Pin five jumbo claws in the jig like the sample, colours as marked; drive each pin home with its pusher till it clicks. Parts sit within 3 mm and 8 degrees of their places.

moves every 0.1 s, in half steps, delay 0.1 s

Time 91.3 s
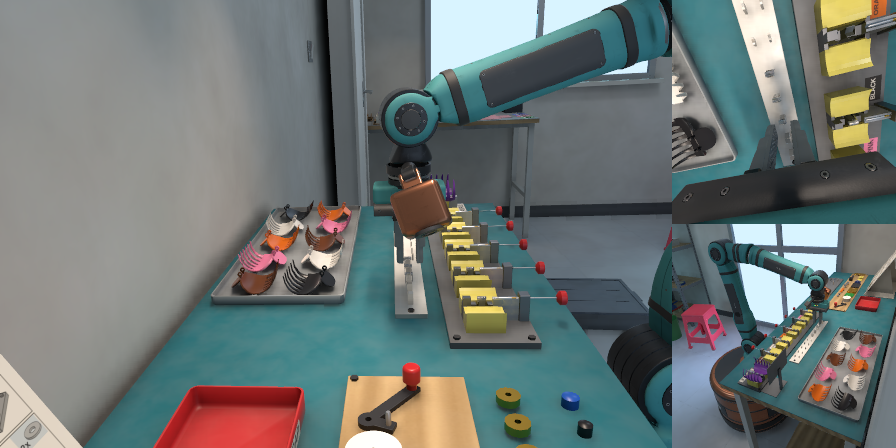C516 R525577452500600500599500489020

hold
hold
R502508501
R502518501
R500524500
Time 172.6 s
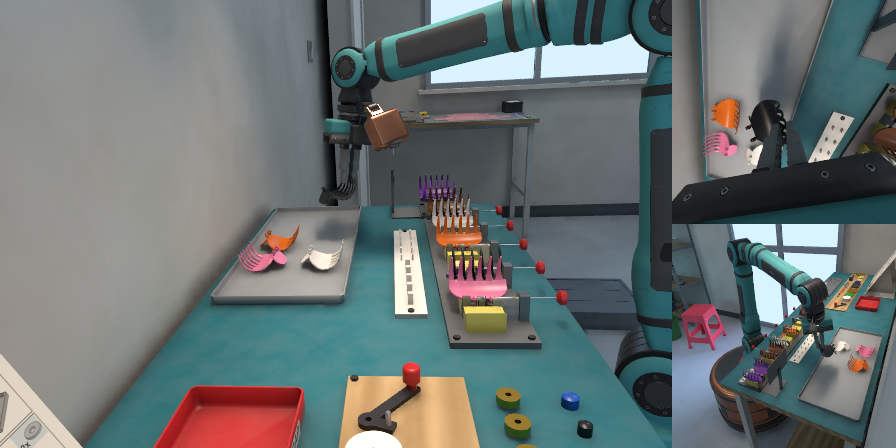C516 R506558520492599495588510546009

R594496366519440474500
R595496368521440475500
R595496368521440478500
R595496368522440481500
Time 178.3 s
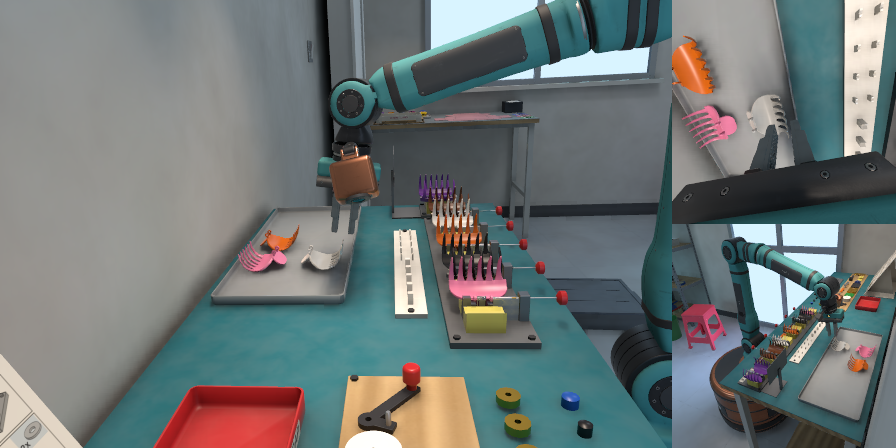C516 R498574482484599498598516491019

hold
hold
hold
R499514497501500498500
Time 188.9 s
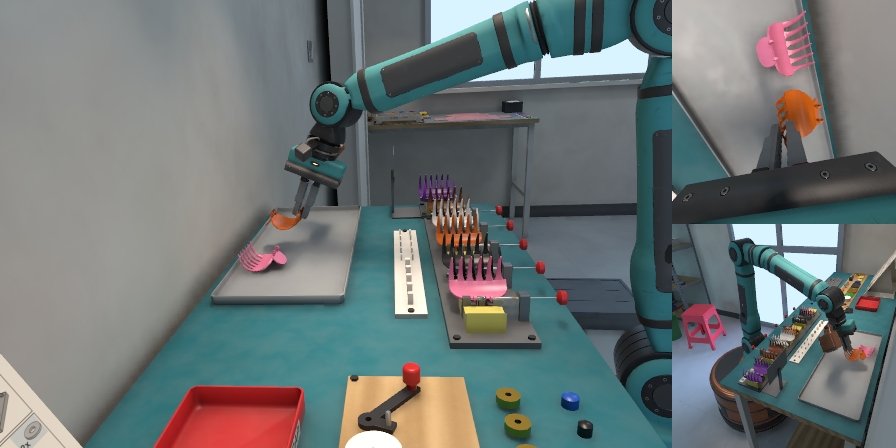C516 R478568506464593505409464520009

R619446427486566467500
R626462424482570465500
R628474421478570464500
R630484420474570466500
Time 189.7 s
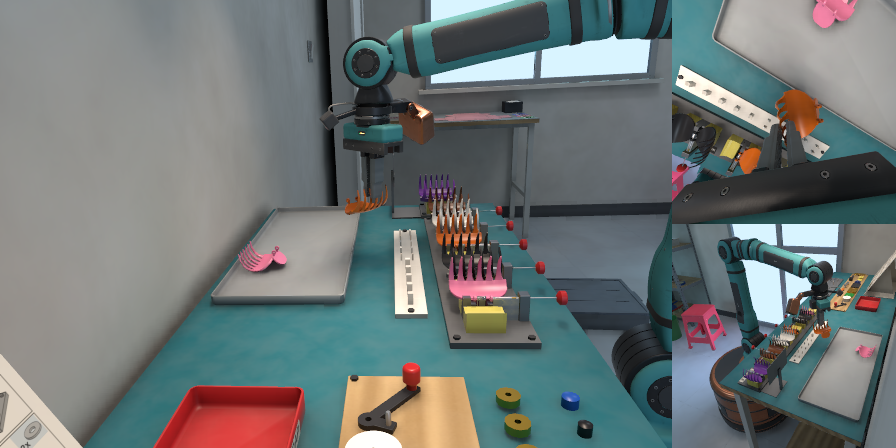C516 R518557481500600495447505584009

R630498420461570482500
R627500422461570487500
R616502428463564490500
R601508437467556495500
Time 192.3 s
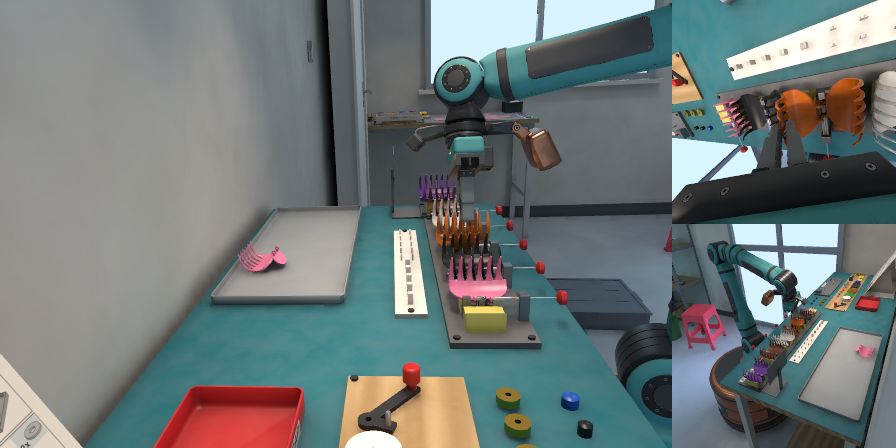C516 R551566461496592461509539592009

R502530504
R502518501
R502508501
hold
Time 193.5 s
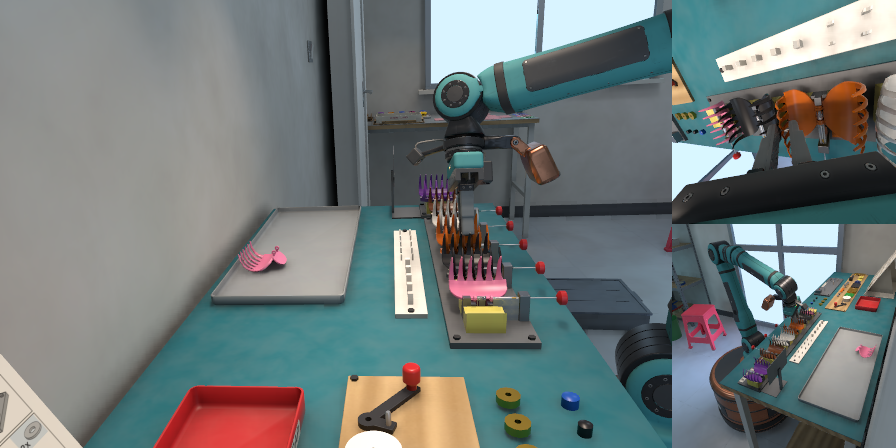C516 R551570462496592461509539592016

R480466513504490500500
R450464518507476500504
R413478524512460500500
R382492528516448501500
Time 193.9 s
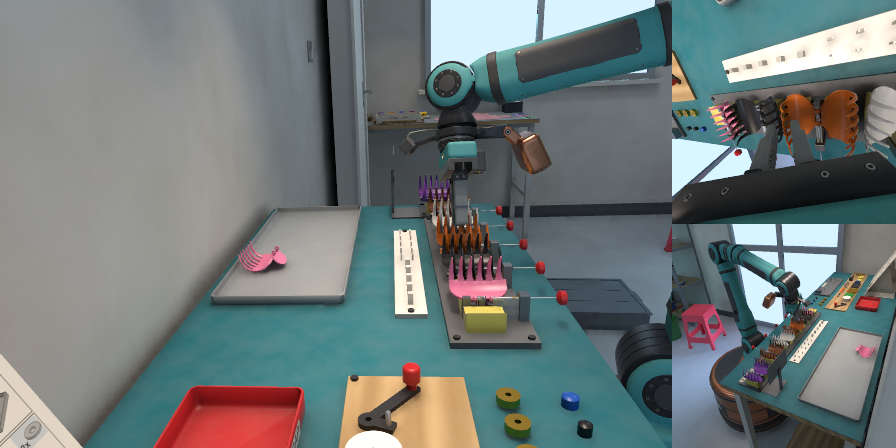C516 R545565464500593464500536593020

R363504531519440503500
R353510531521436504500
R352512530522436507500
R352512530521436509500
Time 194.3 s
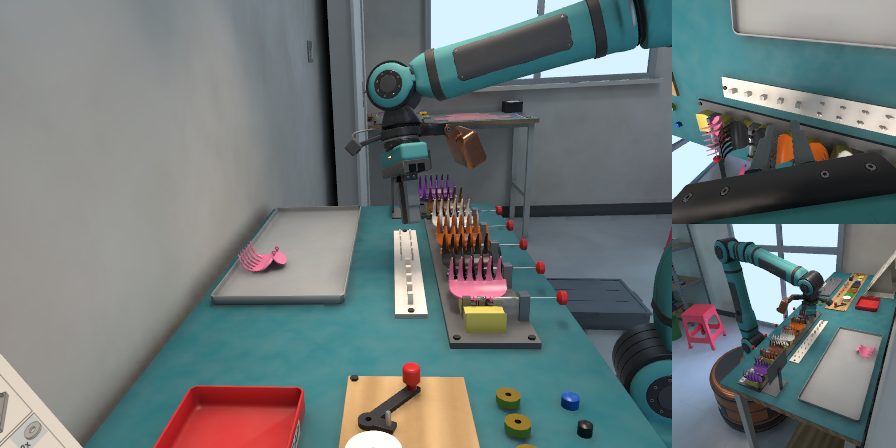C516 R523566469509597476467526591020

R353510531521436511500
R353510531520434513500
R353510531519434515500
R353510531518434516500
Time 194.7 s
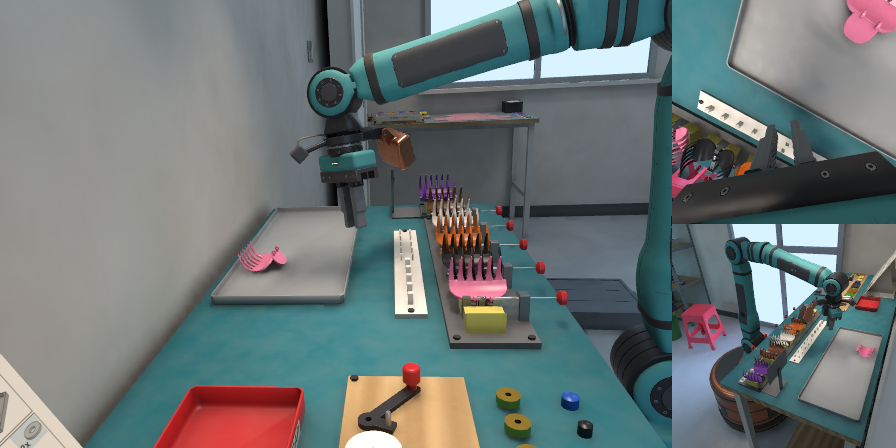C516 R499568475510599490436514575020

R353510531517436518500
R354510530514436519500
R356510531513436520500
R360512528510438521500
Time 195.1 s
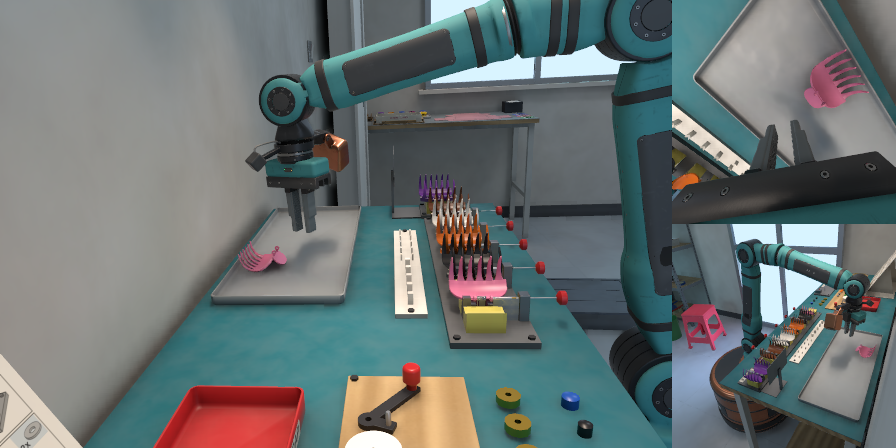C516 R475570480503600501412502548020

R376512527509444520500
R395514522507452519500
R423516517505466515500
R450518511503478509500
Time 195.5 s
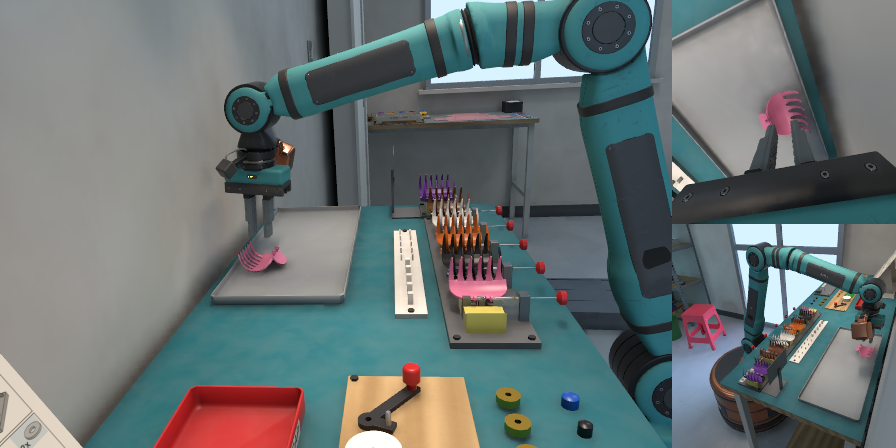C516 R457573484493600504403492521020

R475512505
hold
R500500500501498503500
hold
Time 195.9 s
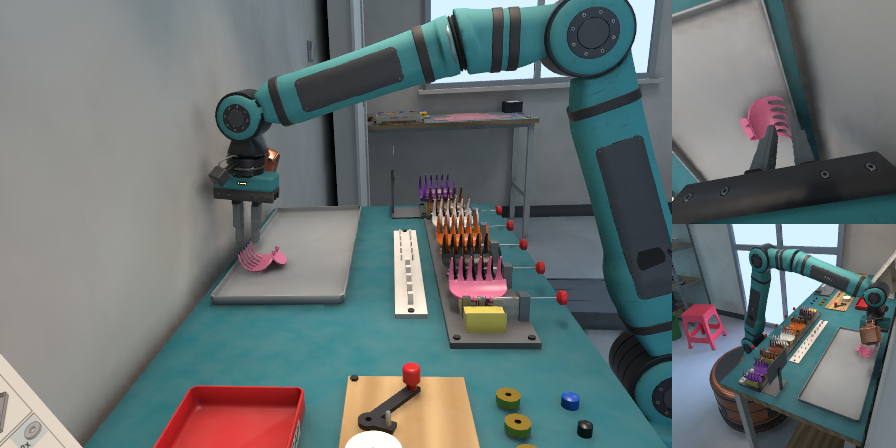C516 R453575484491599504402490516020

hold
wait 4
R502496497
hold
hold
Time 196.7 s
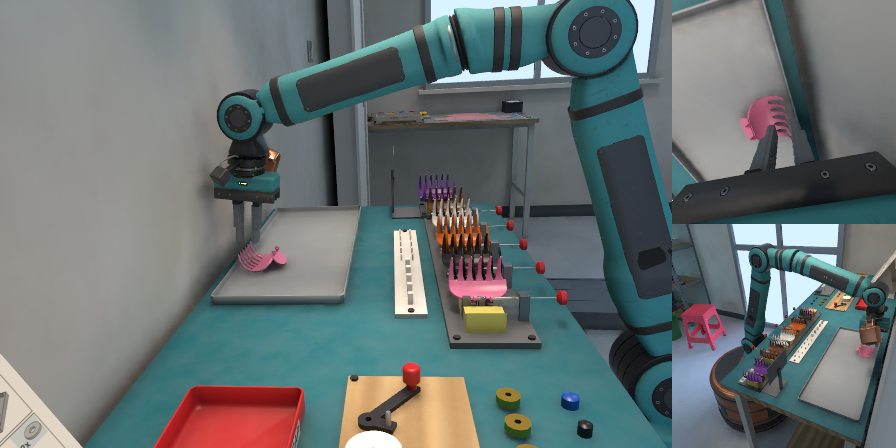C516 R453575484490599504402490516020

hold
R500512500
R498528499
R497540501
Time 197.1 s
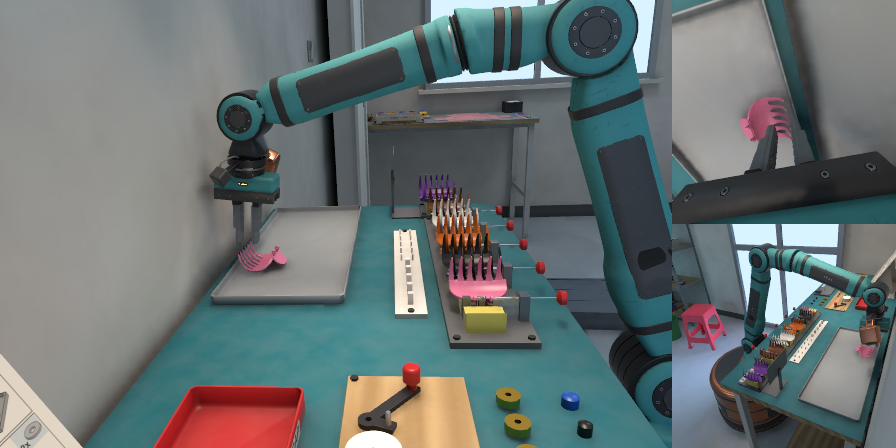C516 R453577484490599504402490516020

R497540501
R500528500
R501516498
R503506499
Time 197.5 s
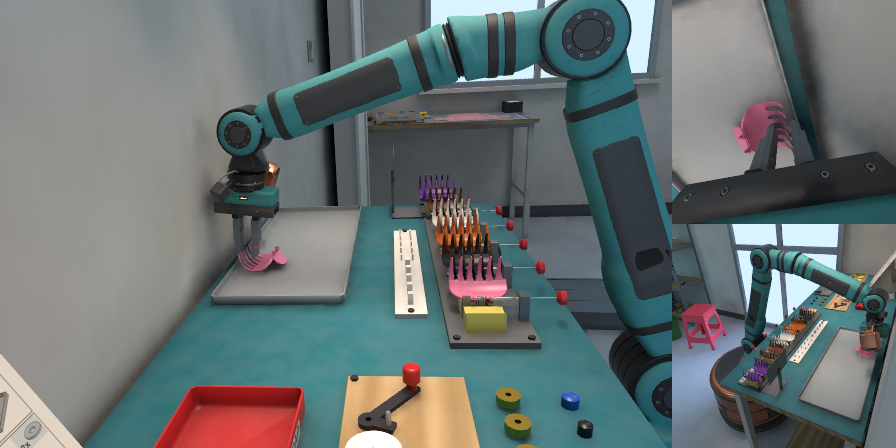C516 R453582484490599504402490516020

hold
hold
hold
R501496498500500500480
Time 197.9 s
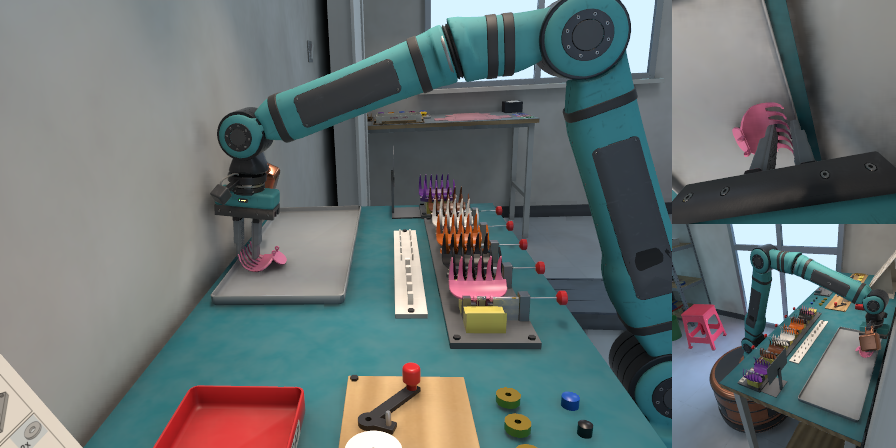C516 R453583485490599504402490516020

hold
hold
hold
hold
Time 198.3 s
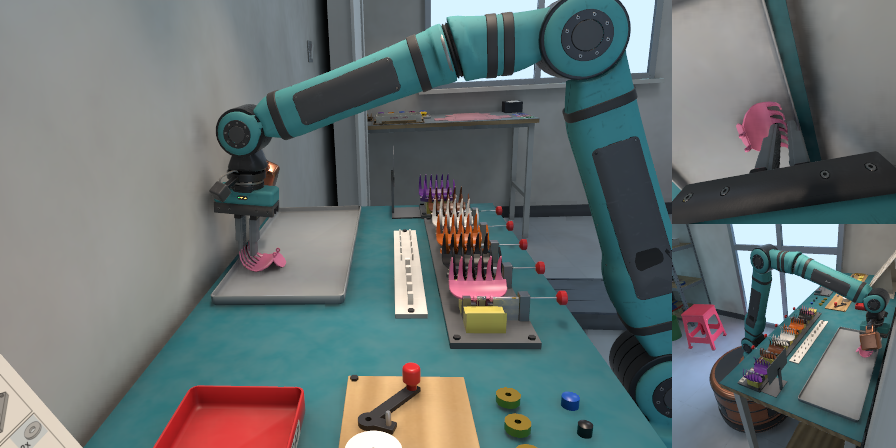C516 R453582485492600504402491516011

R501492498
R501474498
R502438497501498503500
R510406492500496504500
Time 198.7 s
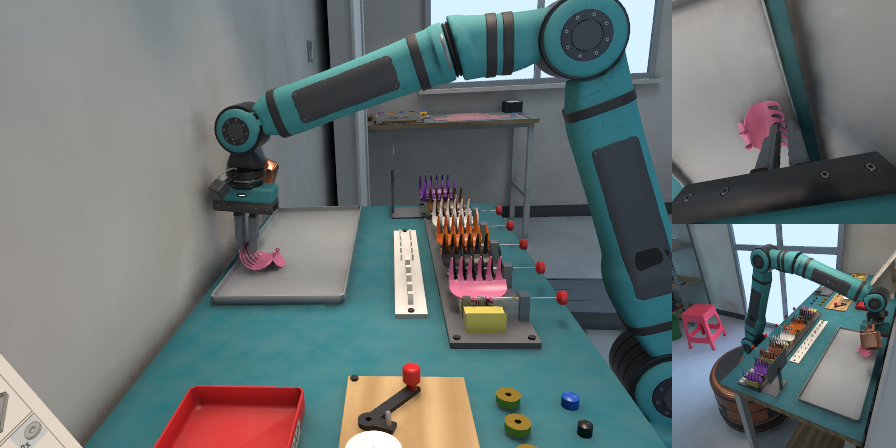C516 R453579484491600504402491516010

R534384474500484504500
R558380454500472507500
R584398433501460510500
R601418418500452512500
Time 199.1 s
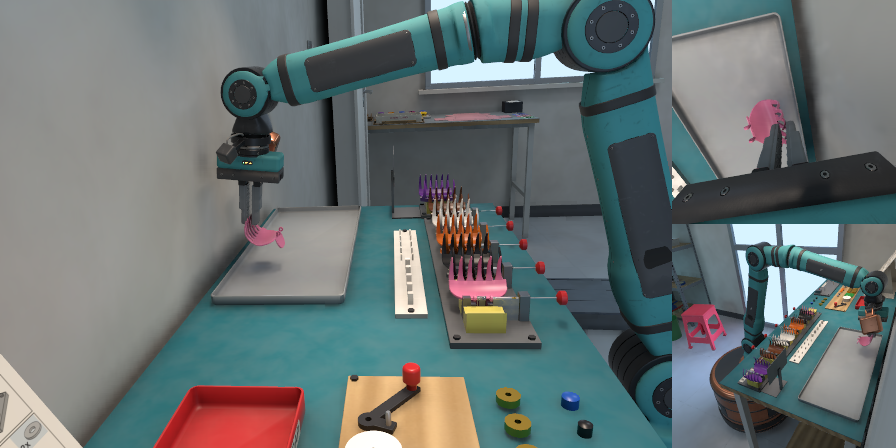C516 R459561479487599503401487504008

R612442408497446512500
R618458403497442512500
R621472402497440512500
R622478400494440513500
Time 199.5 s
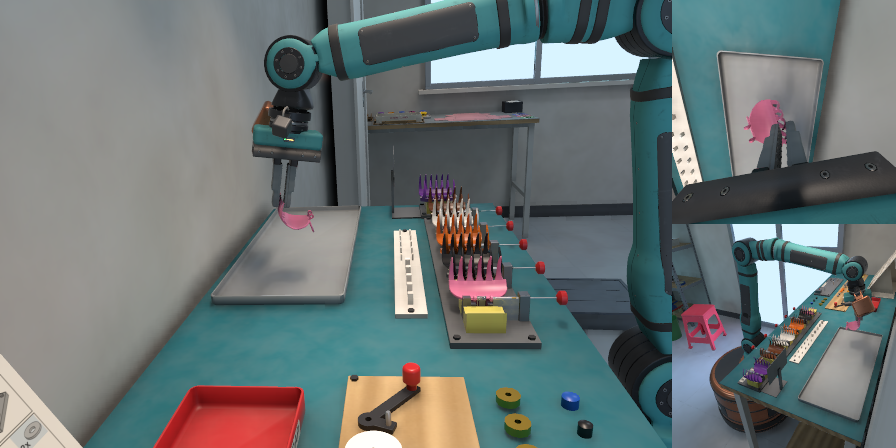C516 R475554466481598498404481478008

R622482400492440512500
R622482400492440512500
R622484400491440511500
R622484400491440511500
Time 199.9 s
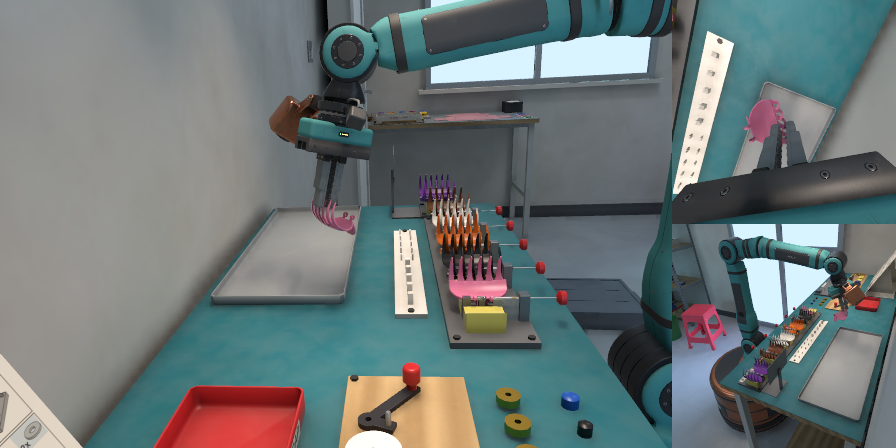C516 R496551448477596487421473445008

R622484400489440510500
R622484400490440508500
R622484400488440507500
R622484400487438506500
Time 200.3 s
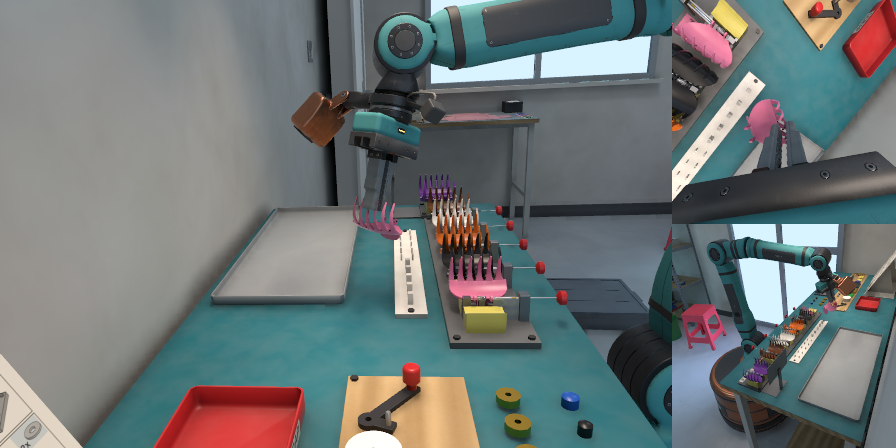C516 R515549432479594475444467424008

R622484400487438506500
R622488400486440503500
R618500403486442503500
R611518410487446501500
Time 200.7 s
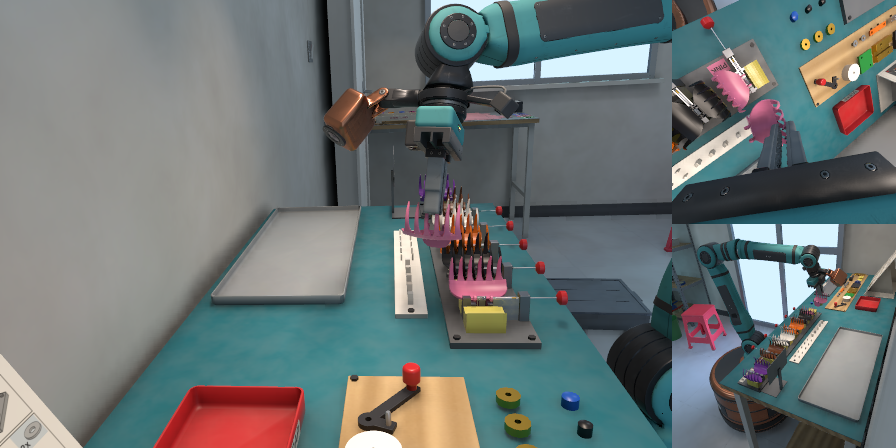C516 R534547416487592463473460412008

R586542430488456500500
R559558453491470499500
R532558476
R517546489
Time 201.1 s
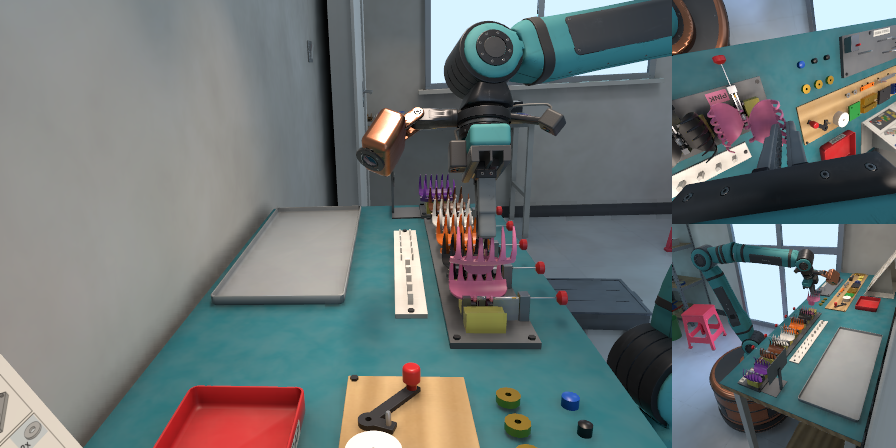C516 R545555406495590456491456411008

R507528497
hold
hold
hold
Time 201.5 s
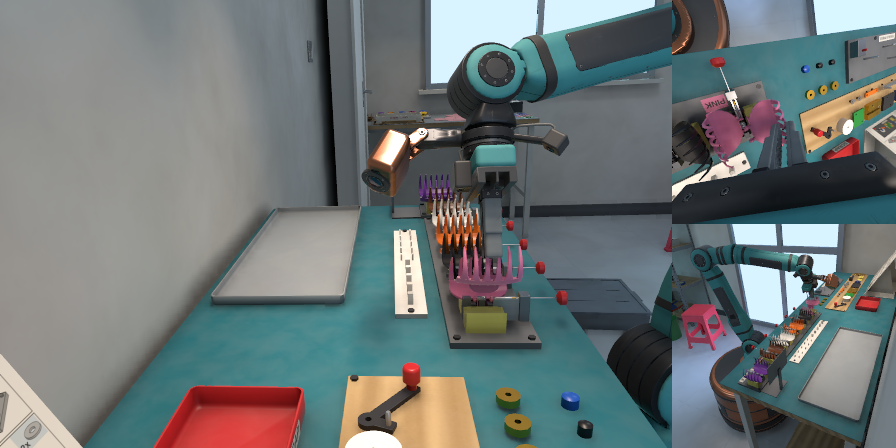C516 R546559406495590456491455411008

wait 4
R501498503
hold
hold
hold
R502506501497498501500
R502516501
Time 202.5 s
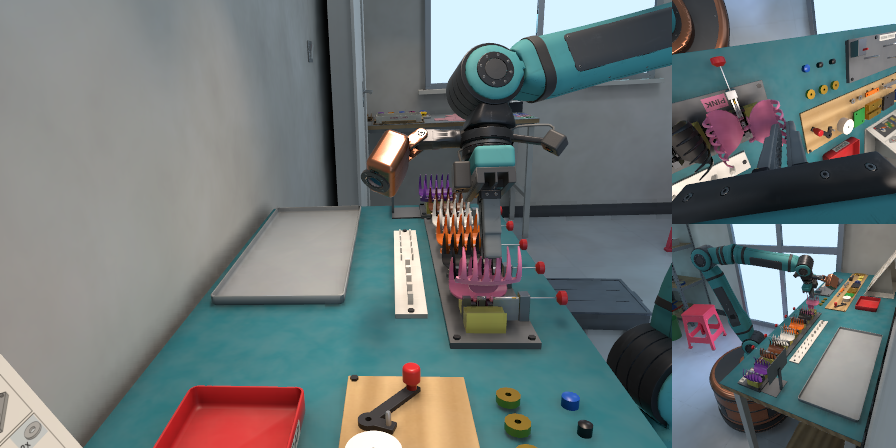C516 R545559406495590456491455411008

R502530504
R501540506
R503544507
R502540504499500502500
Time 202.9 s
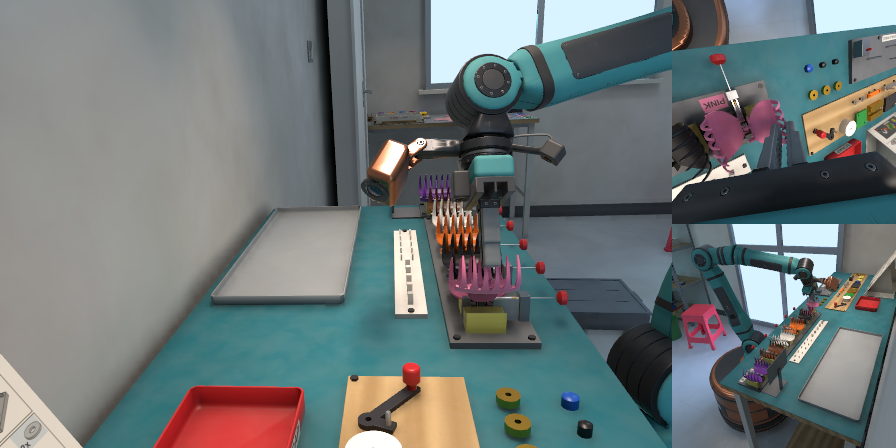C516 R545564406495589455492454411008

R503530502
R502518501
hold
hold
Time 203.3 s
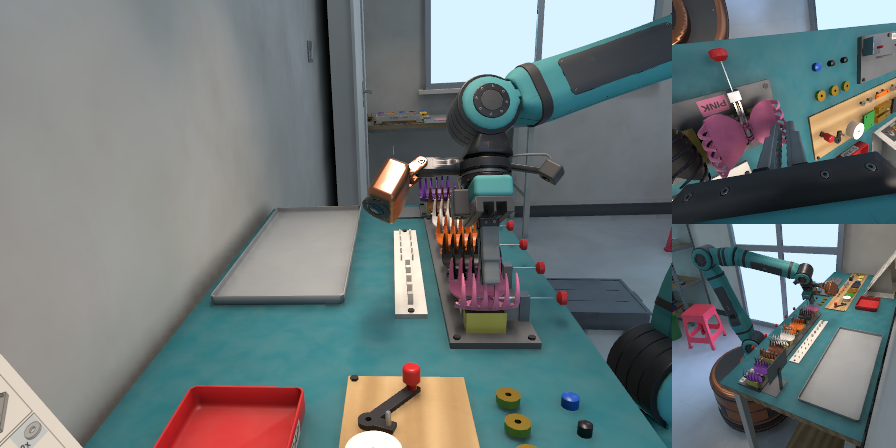C516 R545569407495589454493454412008

hold
hold
R502498501500500500510
R502498501500500500507
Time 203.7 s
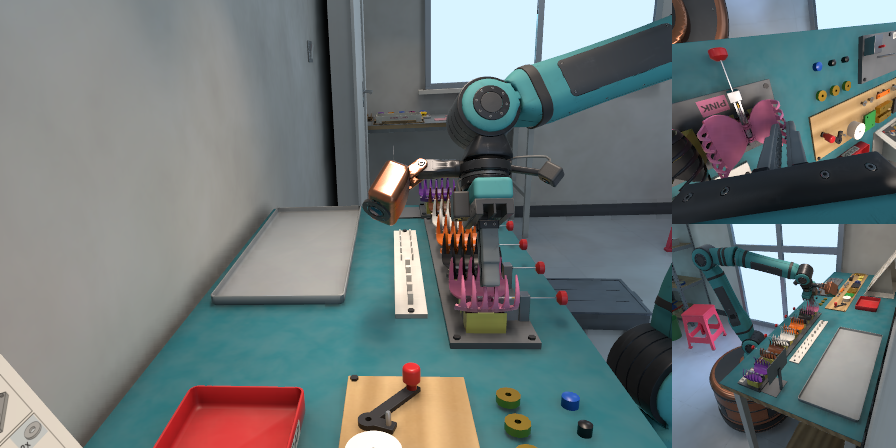C516 R545569407495589454492454412018

hold
hold
R502490504
R503478507
R518458512506500499500
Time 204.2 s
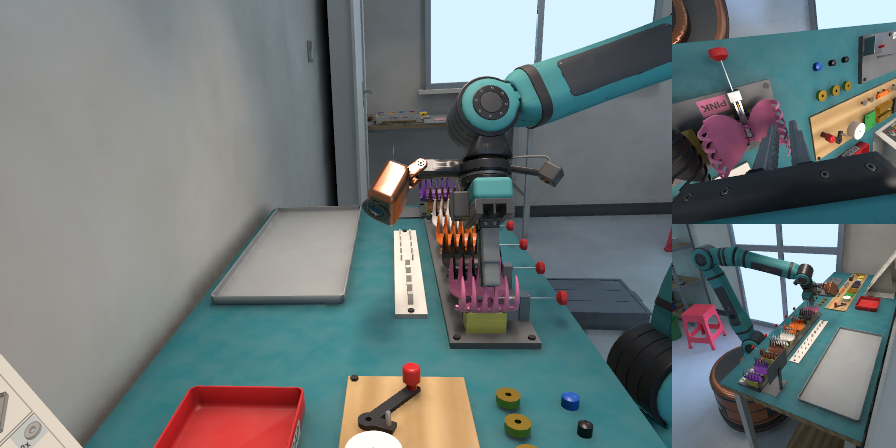C516 R545569407495589454492454412015

R547438516518500498500
R580426521533500497485
R611422524545502496500
R626444527551502495500
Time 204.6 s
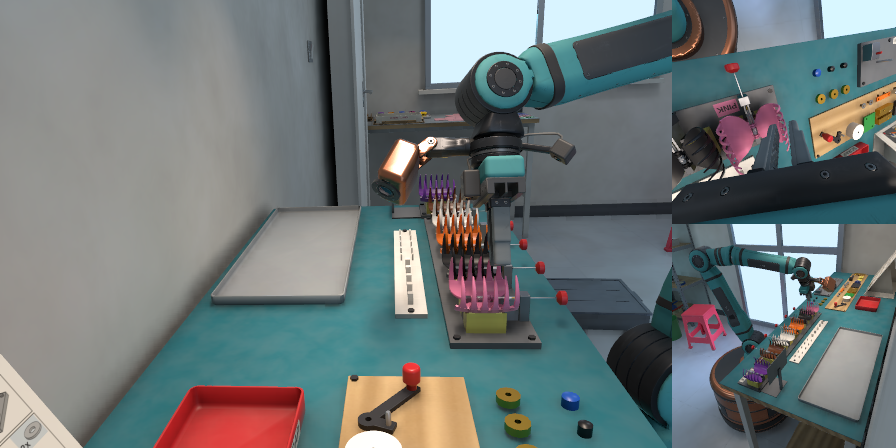C516 R553560409496593464492464407000

R630482527554502494500
R617532526549502494500
R588584519538500496500
R558614514525500497500
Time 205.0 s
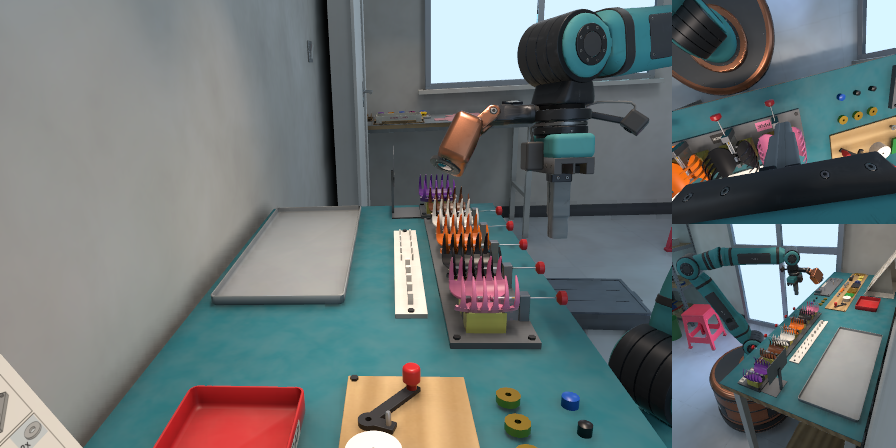C516 R573558413498600491490491401000

R532620506514500497500
R517604504
R509576501
R504550500
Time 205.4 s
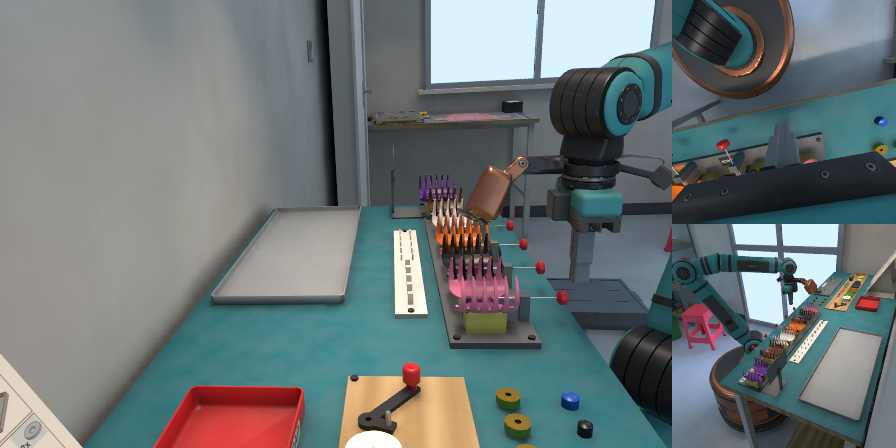C516 R578576414500600500490500401000

hold
hold
hold
hold
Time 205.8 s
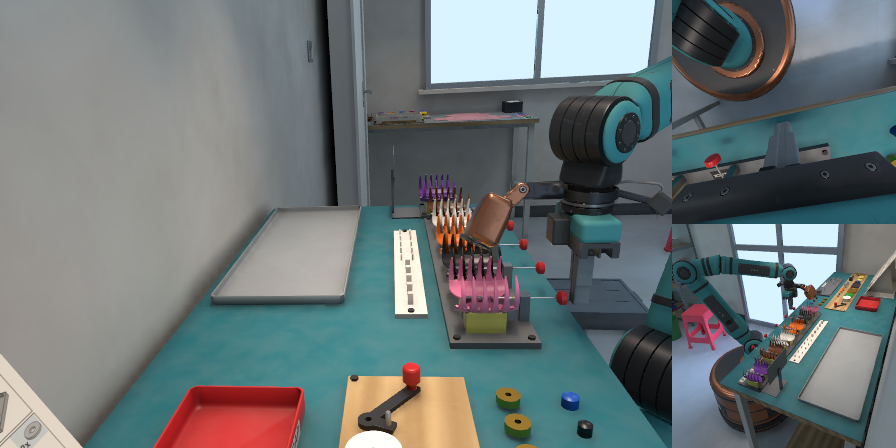C516 R578580414500600500490500401000

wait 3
R500500500
hold
hold
R496500500
R491498499
R486498500
R483498501
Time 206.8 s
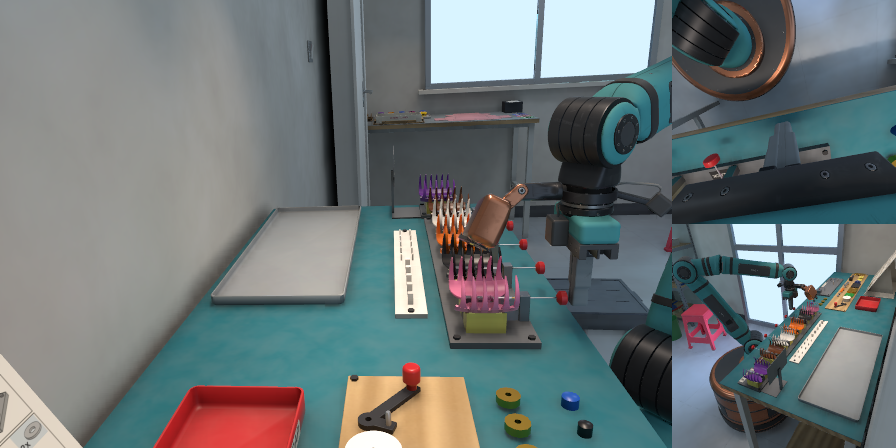C516 R578580414500600499490499401000

R480500501
R480500501
R479500503
R479498503502500501500
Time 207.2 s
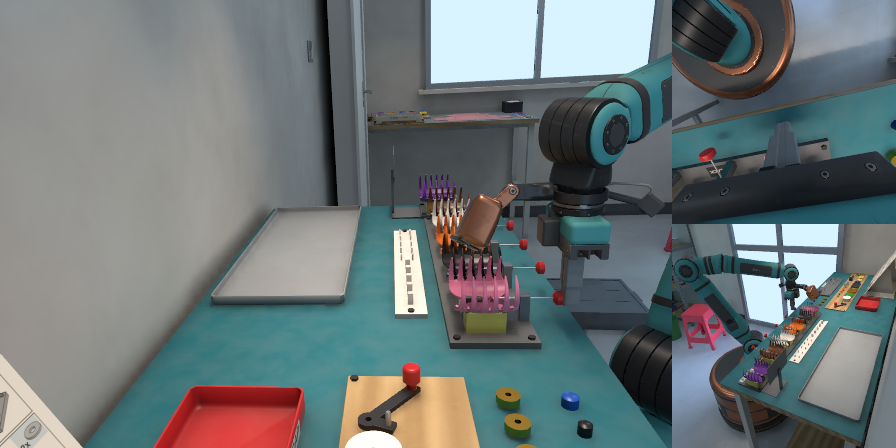C516 R574580414500600499490499401000

R477498502
R477498502
R477498502
R477498502
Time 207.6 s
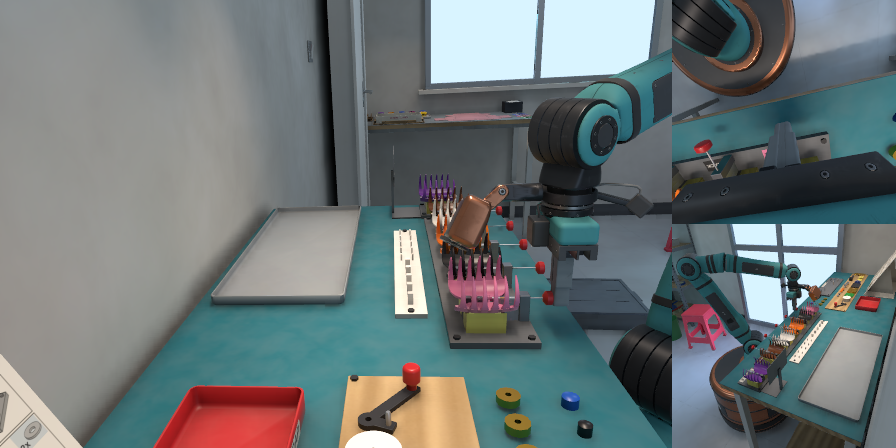C516 R571580415500600500490500401000

R480498501
R480498501
R483498501
R487498501
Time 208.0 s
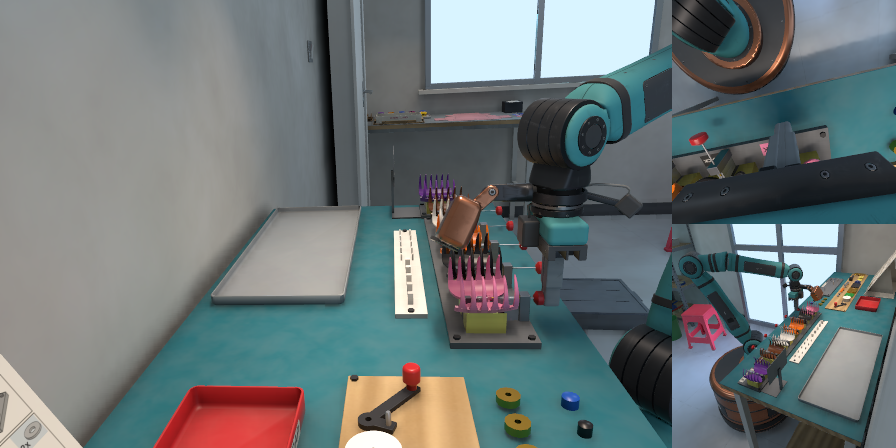C516 R568580415500600500490500401000

R490498501
R488498500
hold
hold
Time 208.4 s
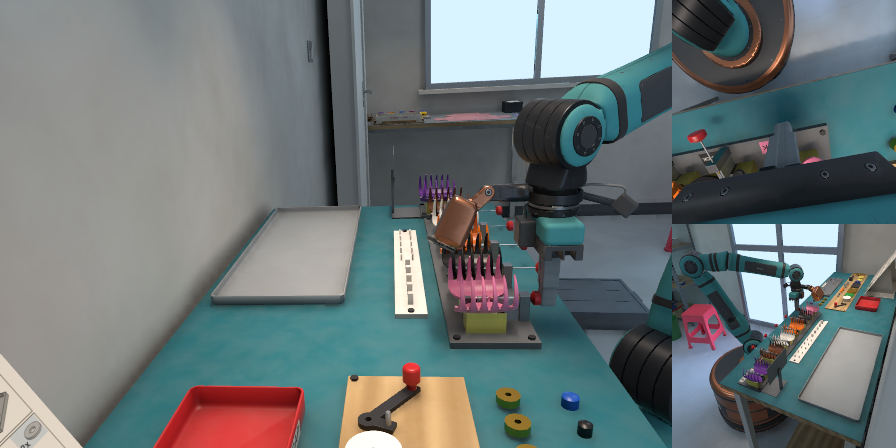C516 R568580415501600500490500401000

R503498499
R521498497
R554498494
R585498501
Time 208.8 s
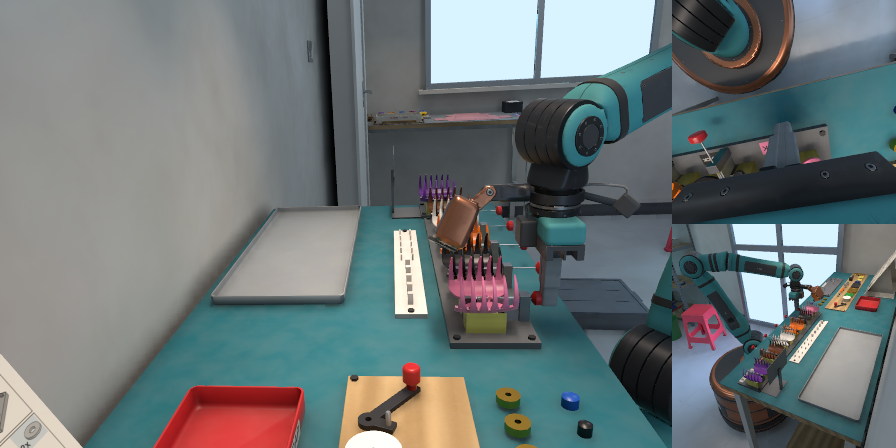C516 R570580415500600500490500401000

R592498531
R579498566
R554500592
R532500602
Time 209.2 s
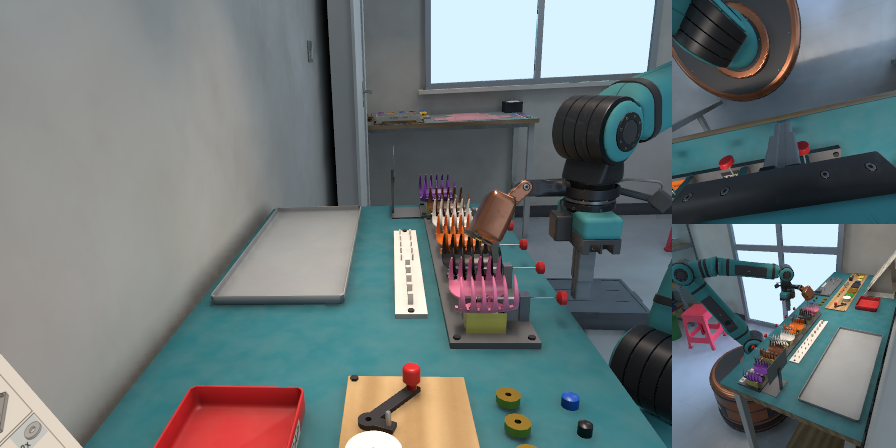C516 R583580422499600500490500401000

R513500601
R493500596
R478498581
R466498556
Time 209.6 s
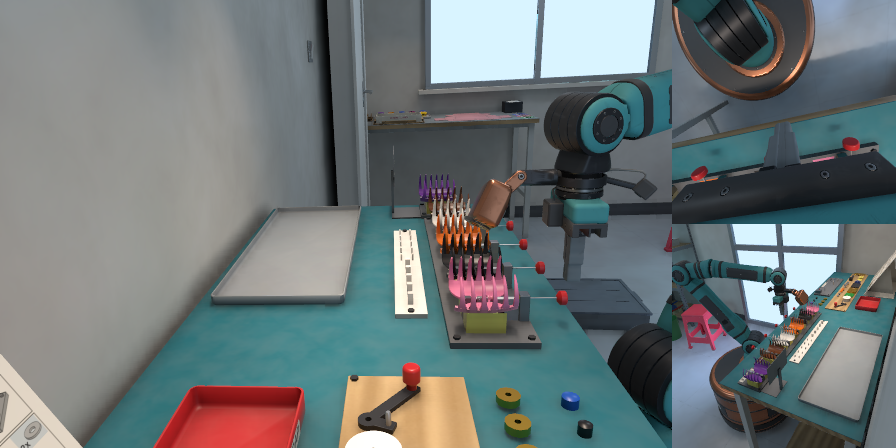C516 R584580438500600499490499401000

R462498533
R463500517
R468500508
R473500504
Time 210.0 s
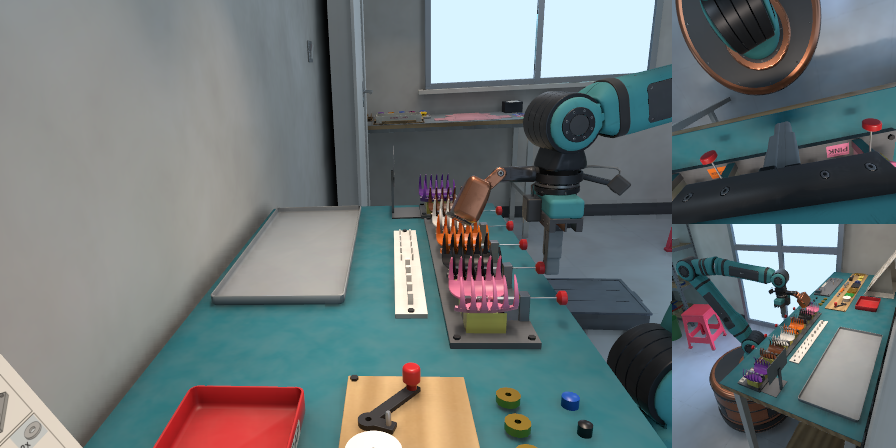C516 R578580442500600500490500401000

R476500504
R477498502
R477498502
R476498504
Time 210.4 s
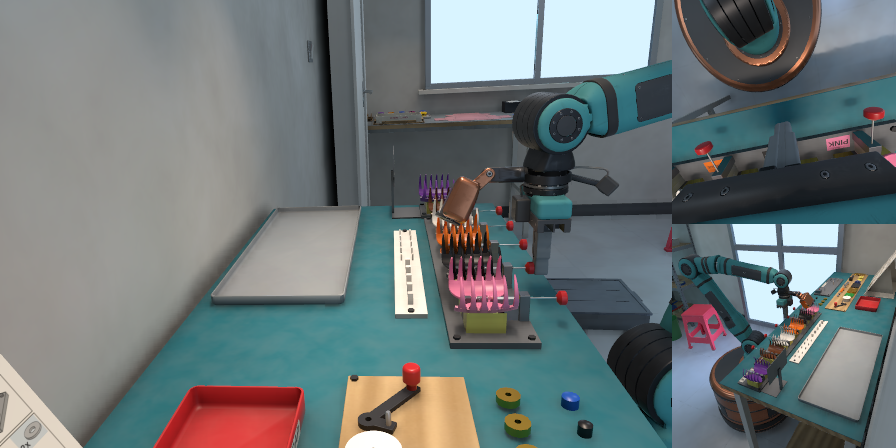C516 R575580442500600500490500401000

R475498503
R477498502
R477498502
R480498501
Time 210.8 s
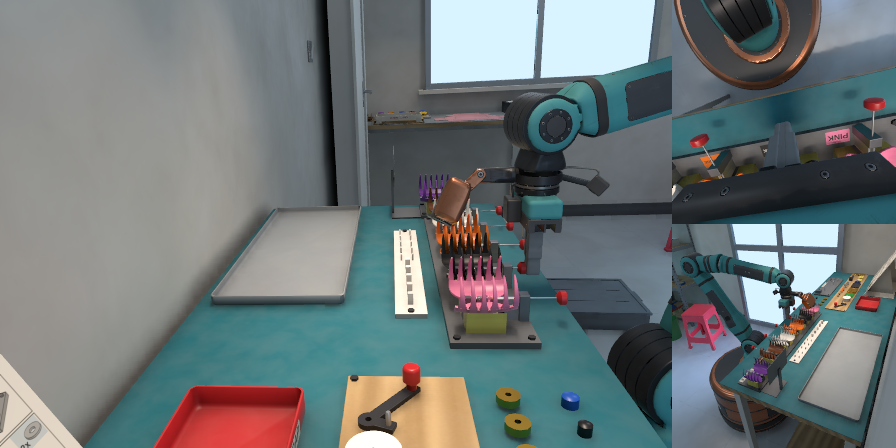C516 R572580442500600500490500401000

R483498501
R487498501
hold
hold
R503498499
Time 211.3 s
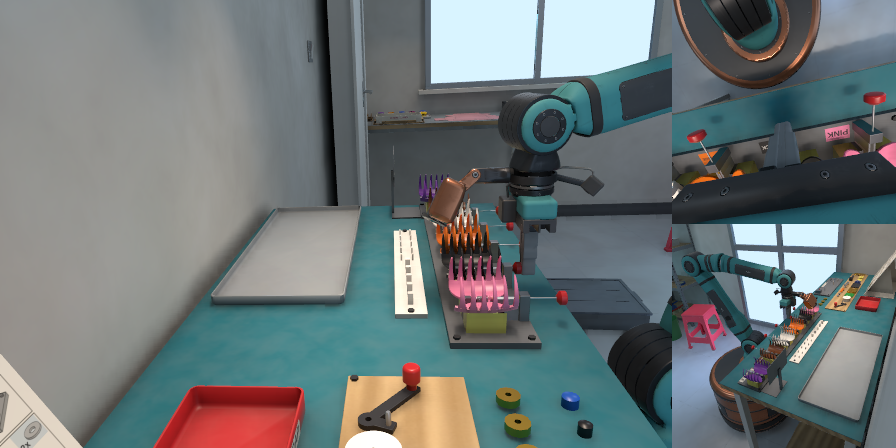C516 R571580443501600500490500401000

R520498499
R553498496
R584498499
R587498523
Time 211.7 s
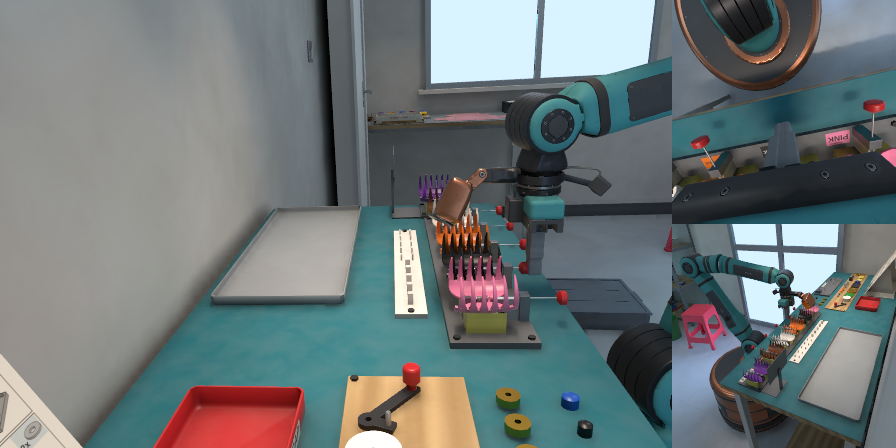C516 R576580442500600500490500401000

R574500551
R550500573
R530500582
R518500586
